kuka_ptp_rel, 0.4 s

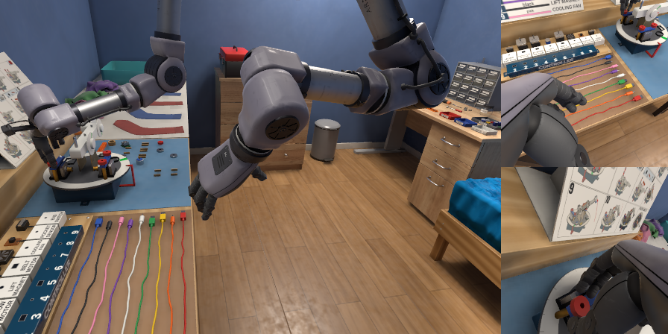R joints 2 -1 77 -38 -85 92, 385 -369 141, -9 1 -100, 3 -100 -1, 32, tips 14 24 124, 23 70 125, 5 72 125, -11 41 62, -27 38 57. L joints -35 26 138 51 -86 0, 180 211 268, -53 -26 -81, -77 55 32, 96, tips 15 12 123, 26 -105 124, 5 -106 125, -16 -106 122, -40 -102 103. Torso joints 772. Base. Camera 493 598 568, -60 -65 -46, -75 66 5

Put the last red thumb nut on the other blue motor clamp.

R: PTP_REL {A1 -0.28, A2 -0.02, A3 2.14, A4 0.07, A5 -1.48, A6 -1.14}
R: GRIP(30.3)
R: SET_middle({middle_x 0.0, middle_y -1.2, middle_z -0.8})
R: SET_ring({ring_x 0.1, ring_y -0.3, ring_z 0.9})
